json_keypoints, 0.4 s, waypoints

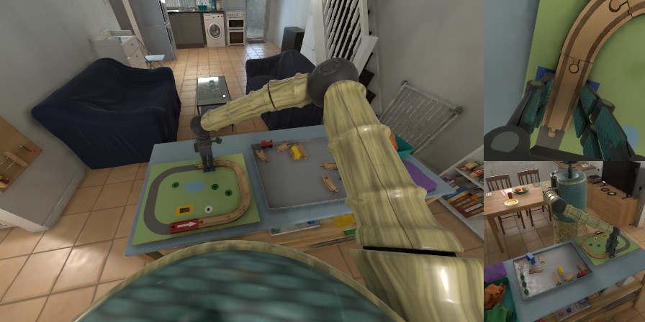R 677 229 35, -1 0 -100, -97 -26 0, 39. Base. Camera 129 7 661, 68 6 -73, 9 -100 0
{"arm": {"points": [677.7, 229.0, 155.1, 705.5, 237.1, 34.9, 648.5, 221.6, 35.2]}, "base": [0.0, 0.0, 0.000]}

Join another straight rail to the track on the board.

{"arm": {"points": [677.8, 228.4, 153.9, 713.7, 238.6, 33.6, 640.1, 218.7, 34.1]}, "base": [0.1, 0.0, 0.000]}
